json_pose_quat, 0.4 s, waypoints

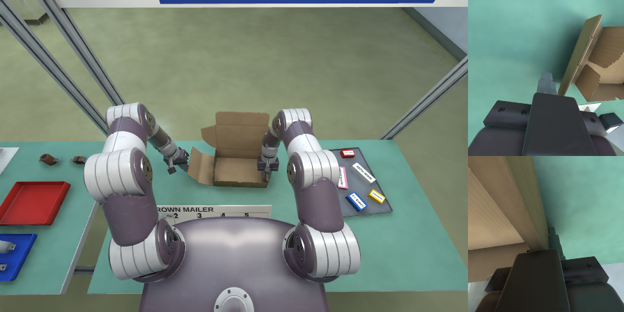R 415 -155 23, -36 1 -93, -2 -100 0, 14. L 449 233 73, -2 -24 -97, -2 -97 24, 0. Base. Head 0 58. Camera 10 1 888, 53 0 -85, 0 -100 0
{"right": {"position": [0.415, -0.155, 0.023], "rotation": [0.003, -0.983, 0.012, 0.185], "gripper": 0.014}, "left": {"position": [0.449, 0.233, 0.073], "rotation": [0.119, 0.993, -0.013, -0.007], "gripper": 0.000}, "base": [0.000, 0.000, 0.000], "head": [0.001, 1.013]}

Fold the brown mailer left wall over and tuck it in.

{"right": {"position": [0.412, -0.156, 0.019], "rotation": [0.003, -0.979, 0.010, 0.204], "gripper": 0.012}, "left": {"position": [0.450, 0.228, 0.074]}, "head": [0.001, 1.011]}
